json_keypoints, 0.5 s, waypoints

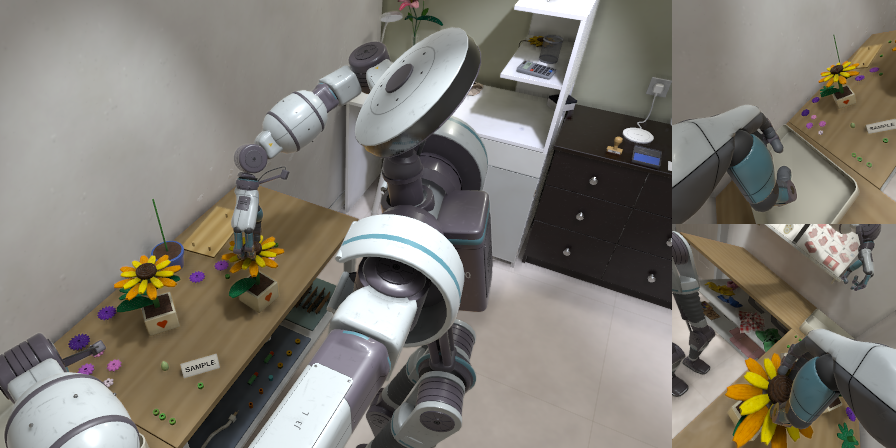R 503 -184 228, -2 -2 -100, -7 100 -2, 48, tips 20 21 153, 34 89 154, 9 90 154. L 602 439 354, 0 0 -100, -87 49 0, 14, tips 24 -34 133, 26 -82 135, 9 -54 93. Base. Camera -88 828 1271, 24 -73 -64, -95 -31 0
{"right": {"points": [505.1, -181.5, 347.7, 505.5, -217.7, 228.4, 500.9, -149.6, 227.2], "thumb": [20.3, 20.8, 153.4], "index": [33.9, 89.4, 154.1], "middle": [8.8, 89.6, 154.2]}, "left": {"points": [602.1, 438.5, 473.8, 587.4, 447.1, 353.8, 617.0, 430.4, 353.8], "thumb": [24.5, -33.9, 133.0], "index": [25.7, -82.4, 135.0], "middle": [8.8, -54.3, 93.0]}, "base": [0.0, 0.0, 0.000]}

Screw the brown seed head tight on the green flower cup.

{"right": {"points": [501.9, -181.1, 347.7, 496.0, -208.0, 227.9, 507.0, -155.7, 227.5], "thumb": [21.1, 25.9, 152.3], "index": [33.7, 88.2, 153.9], "middle": [8.8, 87.3, 153.7]}, "left": {"points": [602.3, 438.6, 472.7, 587.3, 447.3, 352.7, 617.0, 430.6, 352.6], "thumb": [24.5, -33.8, 133.0], "index": [25.6, -82.2, 134.9], "middle": [8.8, -54.3, 93.2]}, "base": [-0.1, 0.0, 0.000]}
